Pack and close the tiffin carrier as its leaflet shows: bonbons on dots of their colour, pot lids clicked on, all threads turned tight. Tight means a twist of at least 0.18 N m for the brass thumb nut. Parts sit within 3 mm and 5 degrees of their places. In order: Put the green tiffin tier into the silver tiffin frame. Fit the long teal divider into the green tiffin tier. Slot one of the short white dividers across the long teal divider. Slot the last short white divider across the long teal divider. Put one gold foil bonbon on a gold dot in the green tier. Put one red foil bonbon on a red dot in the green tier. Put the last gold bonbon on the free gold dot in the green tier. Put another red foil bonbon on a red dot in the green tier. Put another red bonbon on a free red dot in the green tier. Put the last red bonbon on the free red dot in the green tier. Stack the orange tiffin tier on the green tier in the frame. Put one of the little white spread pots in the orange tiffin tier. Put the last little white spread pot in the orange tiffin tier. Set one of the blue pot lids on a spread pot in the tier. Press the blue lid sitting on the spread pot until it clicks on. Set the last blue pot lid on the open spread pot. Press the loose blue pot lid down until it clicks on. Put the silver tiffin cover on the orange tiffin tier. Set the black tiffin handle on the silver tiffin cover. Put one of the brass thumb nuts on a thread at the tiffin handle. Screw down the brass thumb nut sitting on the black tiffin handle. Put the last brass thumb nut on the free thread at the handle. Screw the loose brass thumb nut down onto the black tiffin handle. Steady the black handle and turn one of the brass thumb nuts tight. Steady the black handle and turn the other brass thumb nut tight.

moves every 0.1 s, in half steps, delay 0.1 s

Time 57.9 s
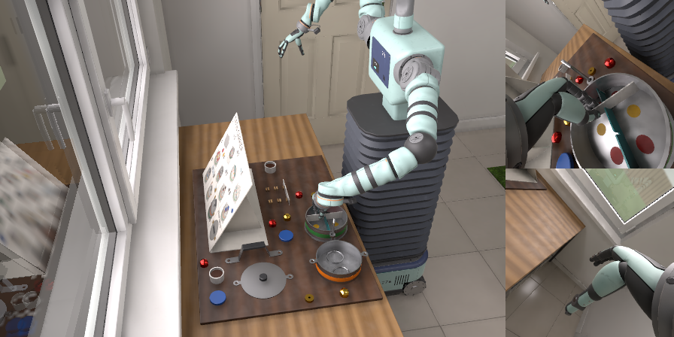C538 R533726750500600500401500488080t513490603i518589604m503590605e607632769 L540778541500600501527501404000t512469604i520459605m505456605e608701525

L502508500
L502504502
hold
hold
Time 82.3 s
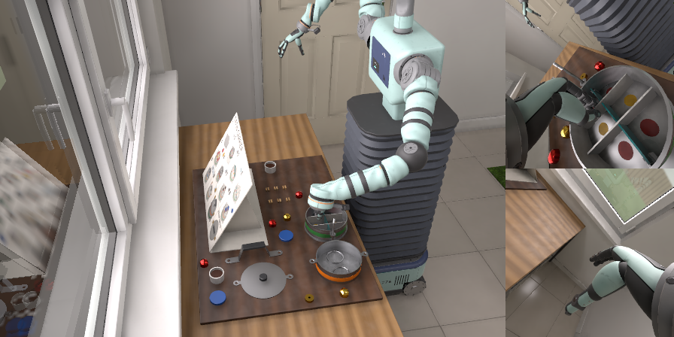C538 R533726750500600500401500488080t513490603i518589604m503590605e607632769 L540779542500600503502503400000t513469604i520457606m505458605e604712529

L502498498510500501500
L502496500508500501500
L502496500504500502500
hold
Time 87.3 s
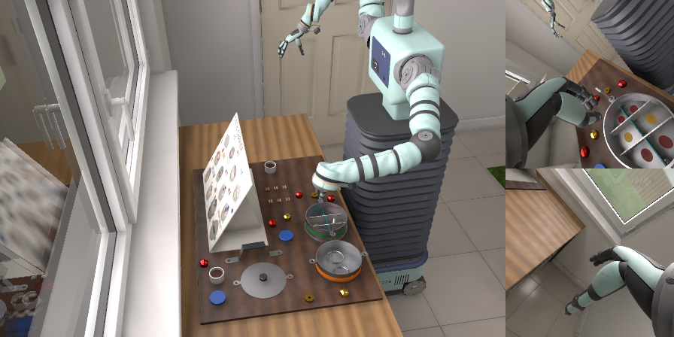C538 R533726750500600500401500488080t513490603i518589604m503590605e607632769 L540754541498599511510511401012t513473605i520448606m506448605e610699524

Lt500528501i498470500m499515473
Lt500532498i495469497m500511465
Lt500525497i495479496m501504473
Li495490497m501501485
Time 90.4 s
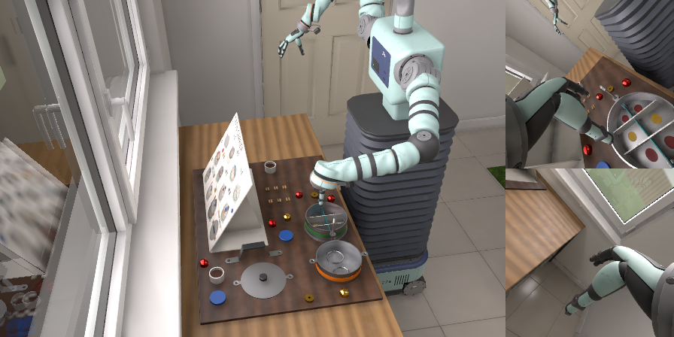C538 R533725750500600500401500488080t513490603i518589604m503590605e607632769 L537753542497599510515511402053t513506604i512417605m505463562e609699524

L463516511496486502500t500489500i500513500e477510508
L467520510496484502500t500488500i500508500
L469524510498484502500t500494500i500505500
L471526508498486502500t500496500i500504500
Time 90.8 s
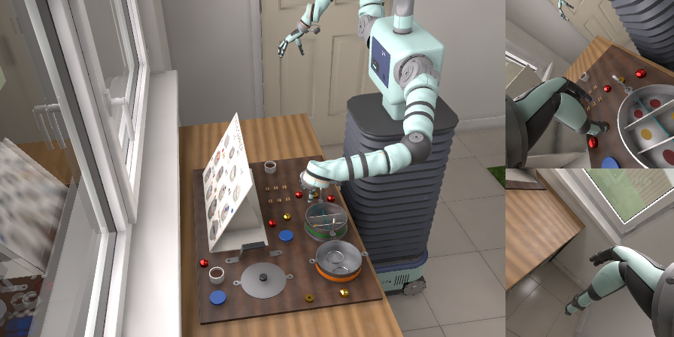C538 R533726750500600500401500488080t513490603i518589604m503590605e607632769 L528757544495600508525509404030t513491605i512433605m505463562e604702526

L471528508496486500500t500498500
L471528508496484500500t500497500
L471528508496484502500i500503500m500500499
L473530508496484502500t500496500i500504500m500500498
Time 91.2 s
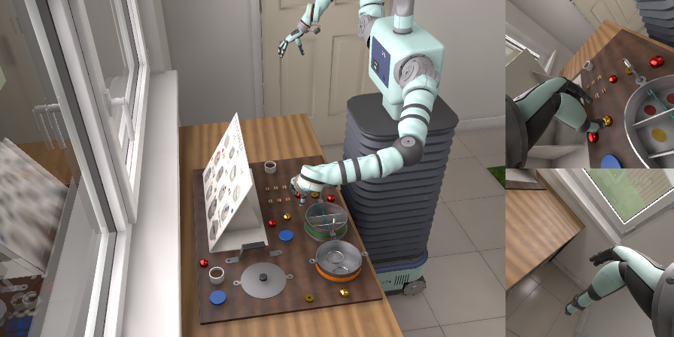C538 R533726750500600500401500488080t513490603i518589604m503590605e608632769 L521763546494600505536507407023t513486605i512437605m505464562e600706529

L475532510496486502500t500499500i500501500m500499500
L477532508498486502500i500499500m500500501
L484532505498490502500
L492530503498494500500
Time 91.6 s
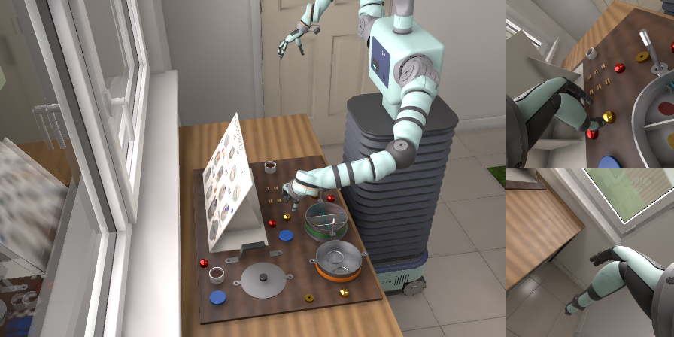C538 R533726750500600500401500488080t513490603i518589604m503590605e608632769 L515771547493600503546506411020t513484605i513439605m505463562e596711532

L498518502
hold
hold
L502496500
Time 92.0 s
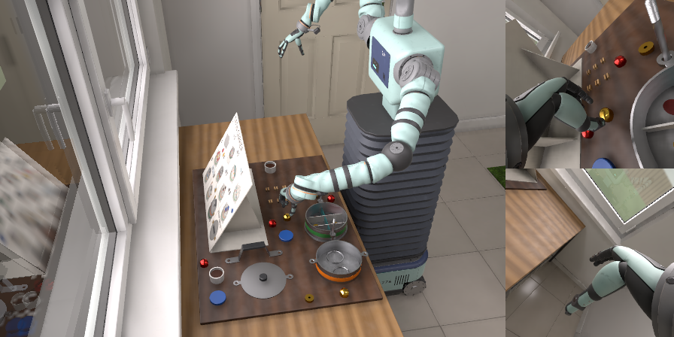C538 R533726750500600500401500488080t513490603i518589604m503590605e608632769 L514776548493600502548505413021t513484605i513438605m505464562e595714534

L500498500
L500510500500498502500
L500524500
L500530500
L502528500
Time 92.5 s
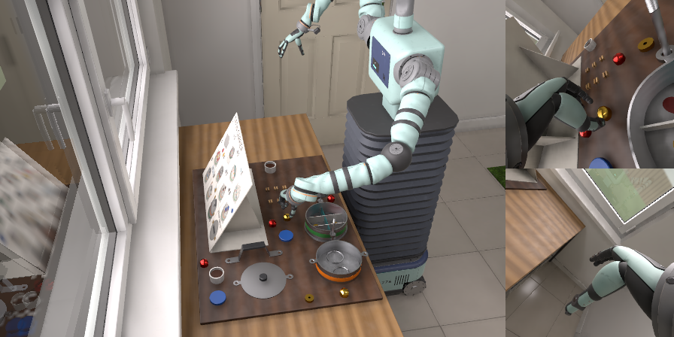C538 R533726750500600500401500488080t513490603i518589604m503590605e608632769 L514779548492600502549506413021t513484605i513438605m505464562e595716535

L502516502
L502504500498500500500
hold
Lt500497500i500502500
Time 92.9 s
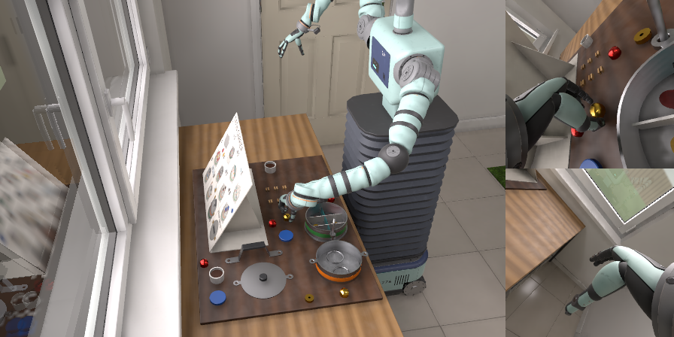C538 R533726750500600500401500488080t513490603i518589604m503590605e608632769 L513783547492600502549505413021t513484605i513438605m505464562e594718536

L502496502t500495500i500505500
Lt500495500
Lt500495500i500505500
Lt500495500i500505500
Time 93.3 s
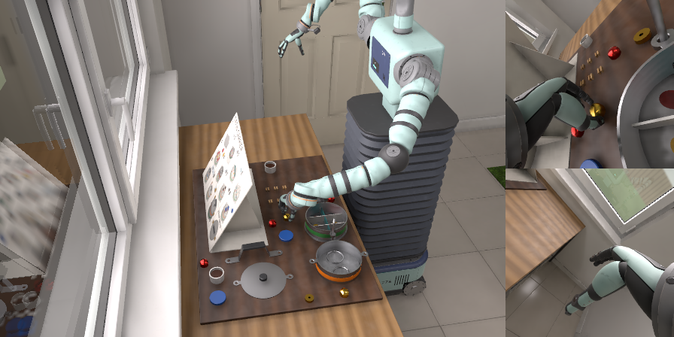C538 R533726750500600500401500488080t513490603i518589604m503590605e608632769 L514783548492600501549505413015t513480605i513441605m505464562e594718536

Lt500499500i500501500
Lt500496499i500504499m500500499
Lm500500497
L502494500t501494499i501505499
L502478500t500495499m500500497
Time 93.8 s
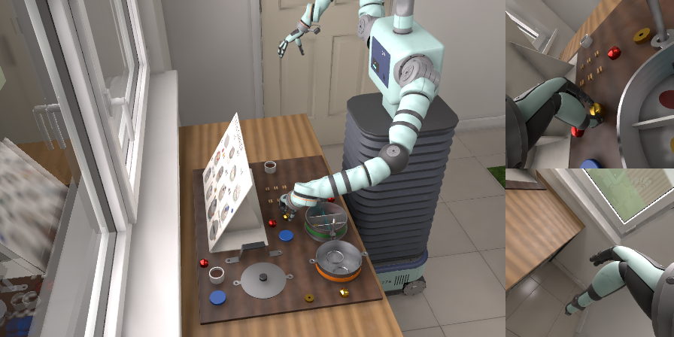C538 R533726750500600500401500488080t513490603i518589604m503590605e608632769 L514783548492600501549505413013t513478605i512443605m505463561e594718536

L504462498500496502500m500500498
L514452493500484502500m500500498
L523446490500472502500e549458462
L531446486502468502500e557450462
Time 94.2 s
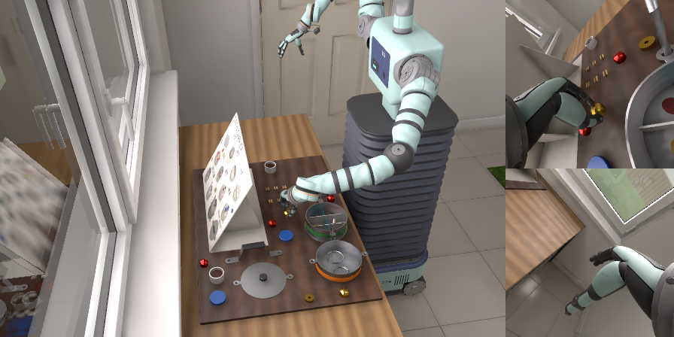C538 R533726750500600500401500488080t513490603i518589604m503590605e608632769 L514776547491600501554505416011t513477604i513444605m505463558e598714532

L537450483502466502500i500504499
L543458481502466502500
L547466479500466502500
L550476476500466502500
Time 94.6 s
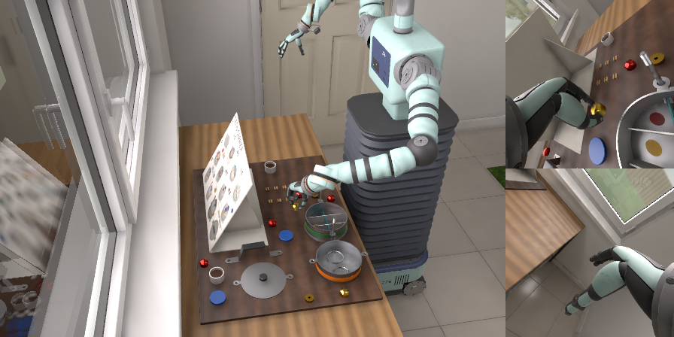C538 R533726750500600500401500488080t513490603i518589604m503590605e607632769 L523765542490599498575507435011t513477604i513444605m505464558e614699523

L552484474500466502500
L550498474500466502500
L547514479500468502500
L533524486500478502500
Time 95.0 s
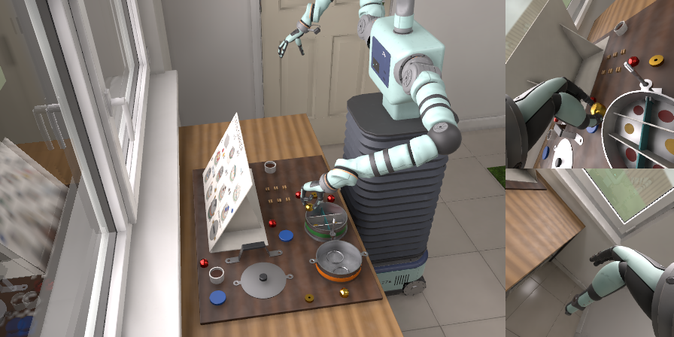C538 R533726750500600500401500488080t513490603i518589604m503590605e607632769 L533763537489599495588508454011t513477604i513444605m505464558e622690521

L518530493502488502500
L508520497
hold
hold
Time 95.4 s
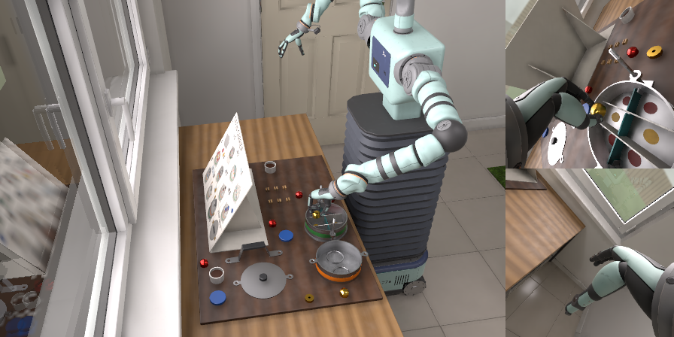C538 R533726750500600500401500488080t513490603i518589604m503590605e607632769 L537769535488599495593509464011t513477604i513444605m505464558e625689521

L500496502498500500500
hold
hold
L506496500500500498500
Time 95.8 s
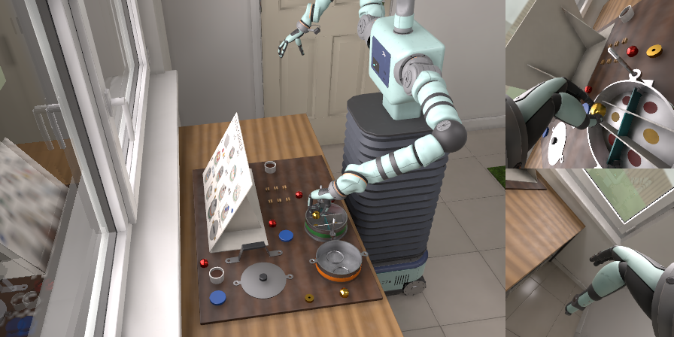C538 R533726750500600500401500488080t513490603i518589604m503590605e607632769 L537769535488599495593509464011t513477604i513444605m505464558e625689521

L508498499
L506508500
L504520502
L502532502
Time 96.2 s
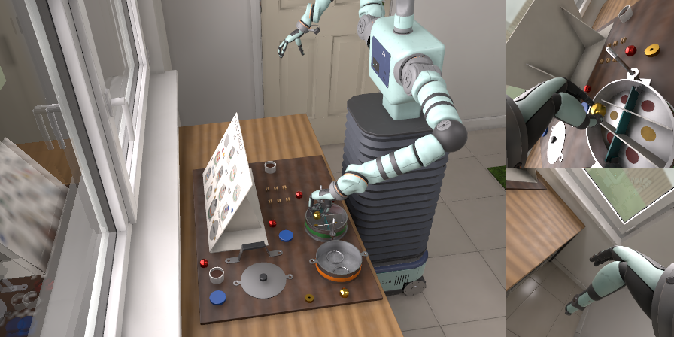C538 R533726750500600500401500488080t513490603i518589604m503590605e607632769 L538770535489599495593508464011t513477604i513444605m505464558e625689521

L500540500
L502534500
L502524500t501497500i500503500
Lt500499500i500501500
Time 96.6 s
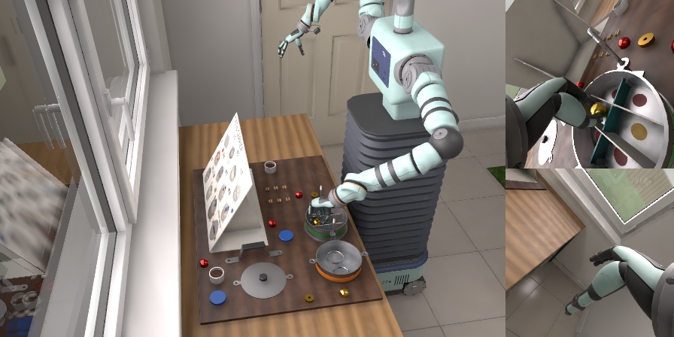C538 R533726750500600500401500488080t513490603i518589604m503590605e607632769 L538778535489599495593508464011t513477604i513444605m505464558e624696522

L502500500t500501500i500499500
Lt500501500
Lt500502500i500498500
hold
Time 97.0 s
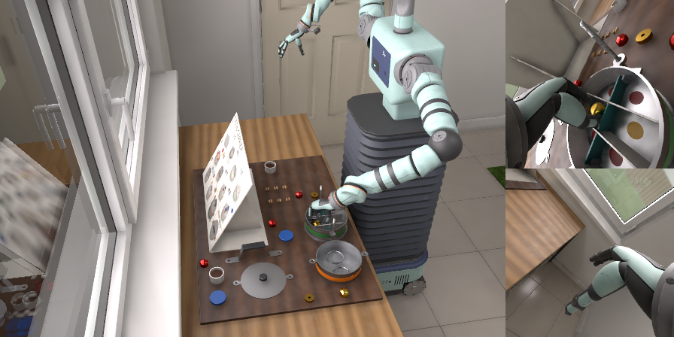C538 R533726750500600500401500488080t513490603i518589604m503590605e607632769 L538780535489599495593508464013t512479605i513443605m505464558e624698522

hold
hold
hold
Li500501500
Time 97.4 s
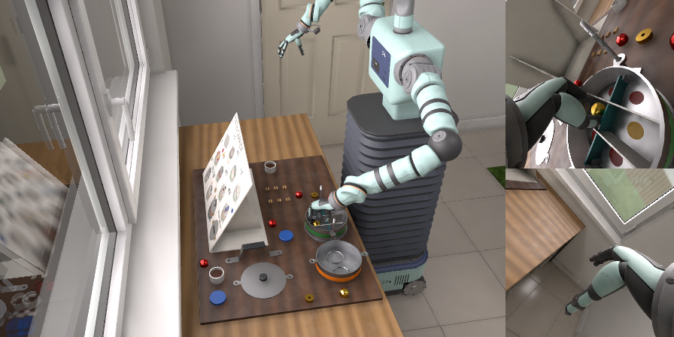C538 R533726750500600500401500488080t513490603i518589604m503590605e607632769 L538780535489599494593508464014t512479605i513442605m505464558e624698522

hold
hold
L502490502
L502484502t500501500
L502478500i500499500m500500502
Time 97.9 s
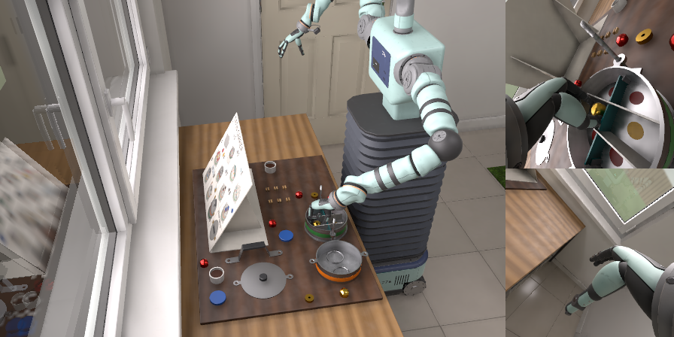C538 R533726750500600500401500488080t513490603i518589604m503590605e607632769 L538780535489599495593508464014t512479605i513442605m505464558e624697522

L502470500t500502500i500498500
L502454504502498500500t500504500i500496500m500499503
L505438510502496500500i500496500m500500502
L514428527504492500500m500500502
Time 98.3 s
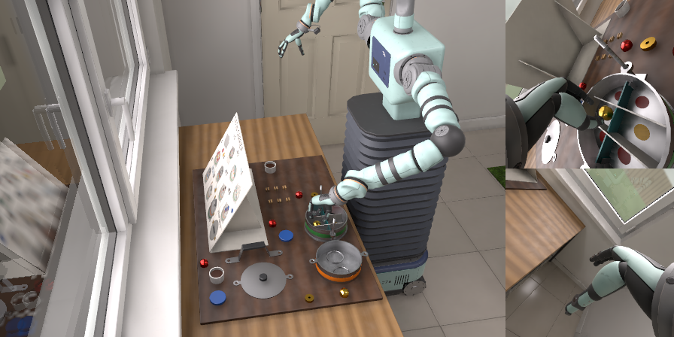C538 R533726750500600500401500488080t513490603i518589604m503590605e607632769 L538773535489599495593508465017t512481605i513440605m505463559e625692521

L523422544506488500500m500500502
L530424560506484502500
L535434572508482501500
L538458581508484499500
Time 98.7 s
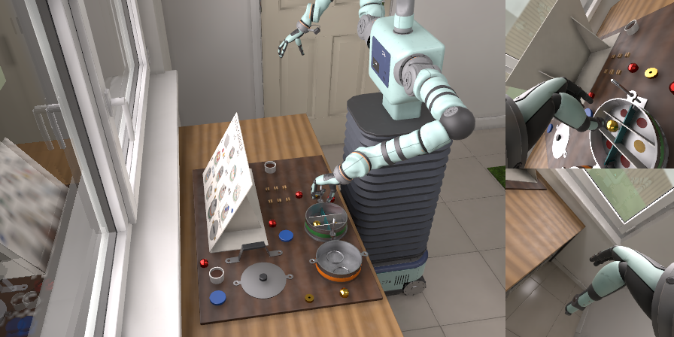C538 R533726750500600500401500488080t513490603i518589604m503590605e607632769 L543756545489599497596510475021t512484605i513437605m505463562e630674522

L540484583508484499500
L538520575510482501500
L533552564510482501500
L525576546508484501500
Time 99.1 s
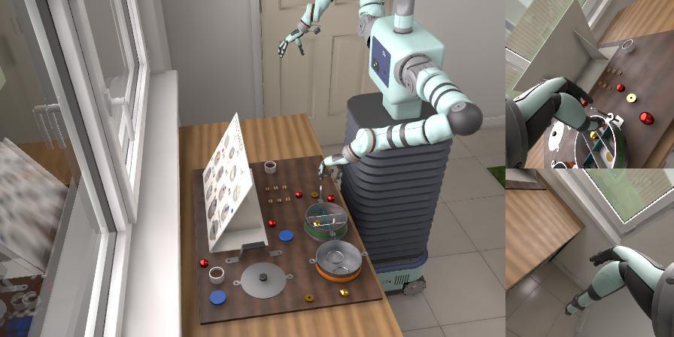C538 R533726750500600500401500488080t513490603i518589604m503590605e607632769 L551755561489599501598511486021t512484605i513437605m505463562e633679521

L516584533506484502500
L512572521504488502500
L507552512
L504528506502498500500
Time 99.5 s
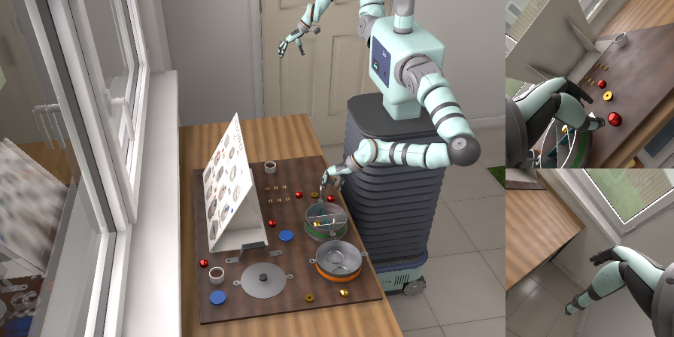C538 R533726750500600500401500488080t513490603i518589604m503590605e607632769 L555771569488599504599512498021t512484605i513437605m505463562e639706525

L502508502
hold
hold
hold
hold
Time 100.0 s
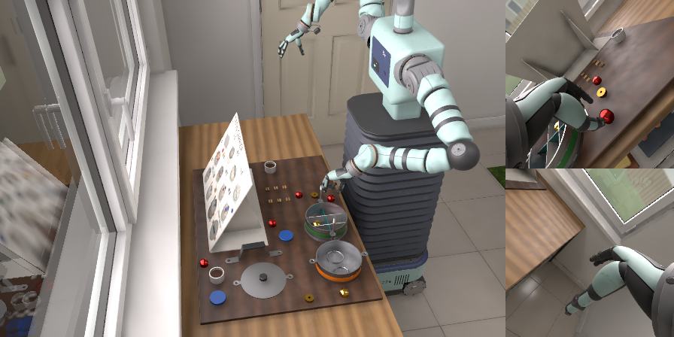C538 R533726750500600500401500488080t513490603i518589604m503590605e607632769 L555775569488599505599512499021t512484605i513437605m505463562e640710526

hold
L500496498
hold
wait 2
L502512502
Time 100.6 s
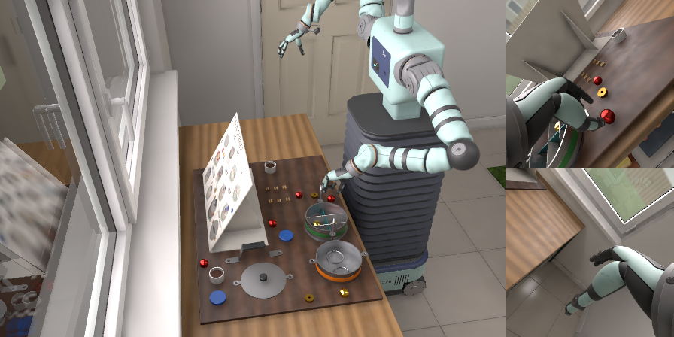C538 R533726750500600500401500488080t513490603i518589604m503590605e607632769 L555775569488599505599512499021t512484605i513437605m505463562e640710526

L502528504
L502534502
L502530500
L502516500
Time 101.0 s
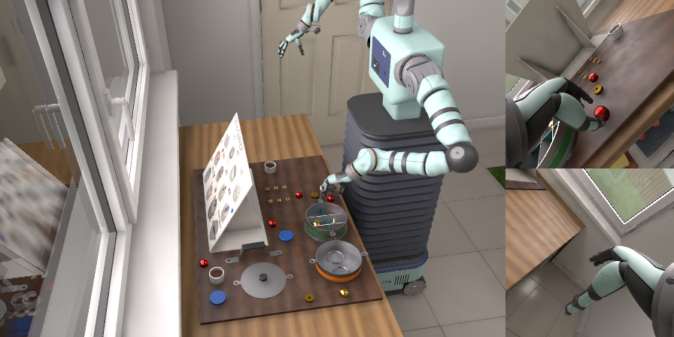C538 R533726750500600500401500488080t513490603i518589604m503590605e607632769 L555782569488599505599512499021t512484605i513437605m505463562e641715528

hold
hold
Lt500496500i500503500
Lt500494500i500505500
Li500505500
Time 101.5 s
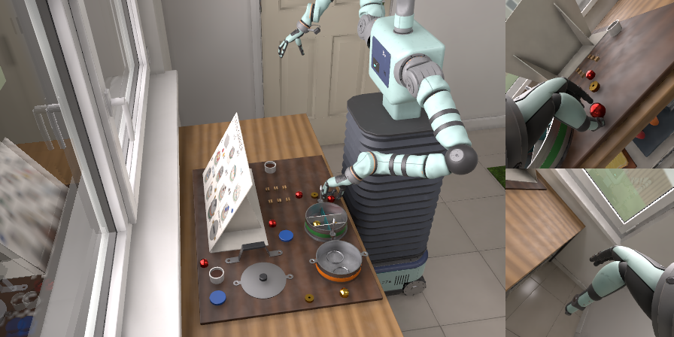C538 R533726750500600500401500488080t513490603i518589604m503590605e607632769 L555783569488599505599512499020t512483605i513438605m505463562e641716529

Lt500495500i500505500
Lt500495500i500505500
Lt500498499i500502499
L502496500t501496499i501504499m500500498
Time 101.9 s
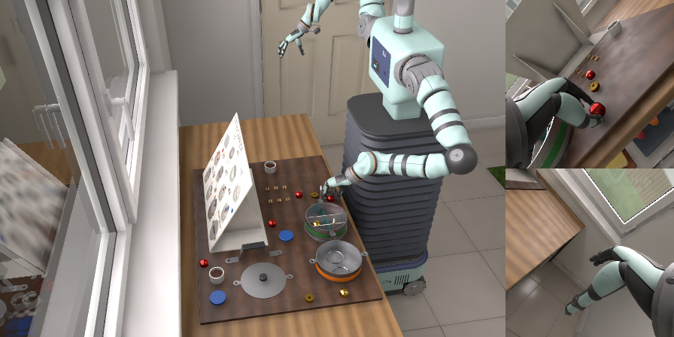C538 R533726750500600500401500488080t513490603i518589604m503590605e607632769 L555783569488599505599512499012t512478605i513442606m505463562e641716529

L502478500m500500497e493480490
L500456500t501494499i501506499
L500432494m500500497
L501412486500498500500i500505499
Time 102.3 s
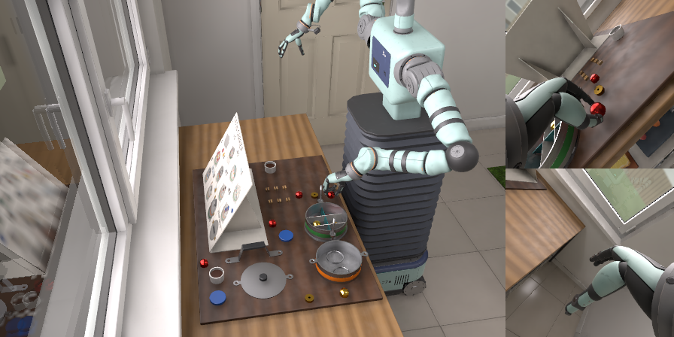C538 R533726750500600500401500488080t513490603i518589604m503590605e607632769 L555777569488599505599512499012t513477605i513443605m505463559e640712527

L500404472500486502500t500495499
L499406456500472504500
L499418438500466504500
L500434422500464504500
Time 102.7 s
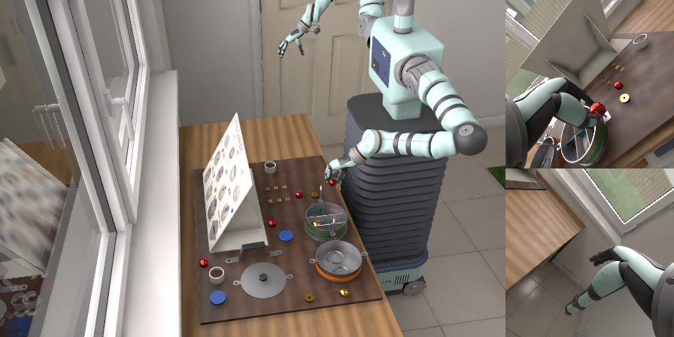C538 R533726750500600500401500488080t513490603i518589604m503590605e607632769 L554755559485599503598514516012t513477605i513443605m506463558e641689522

L497456410498462504500
L497478402498462504500e524476504
L497504400498462506500e518512505
L499530404498460506500
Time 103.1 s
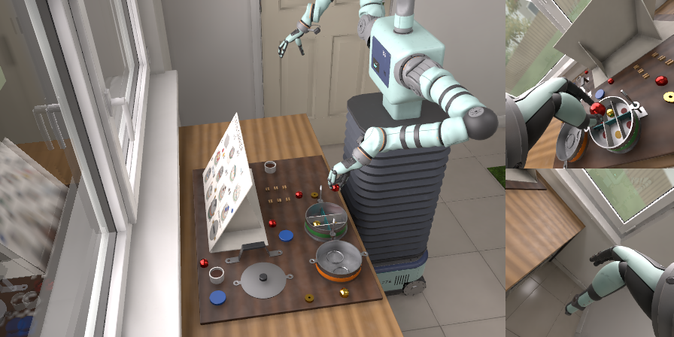C538 R533726750500600500401500488080t513490603i518589604m503590605e607632769 L553750542483598499591516539012t513477605i513443605m506463558e644681523

L500558418498460504500
L500576440496462504500
L500574470496472502500
L501560492498484502500
